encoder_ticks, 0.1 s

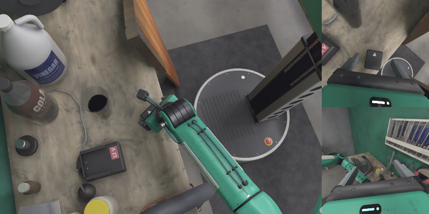R joints 63 30 -32 142 -123 75 22, 453 -26 1566, 57 79 -22, 82 -52 25, 110. L joints 60 35 -93 102 53 -52 -164, 543 50 1033, 22 -37 -90, -86 -52 0, 97. Torso joints 926. Camera 582 278 1900, -7 -26 -96, -96 28 0
2770,2394,1682,3660,647,2899,2294,110,2725,2443,994,3212,2655,1461,182,97,926

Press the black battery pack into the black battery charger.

2770,2395,1683,3660,647,2898,2294,110,2701,2440,984,3186,2634,1491,175,90,926
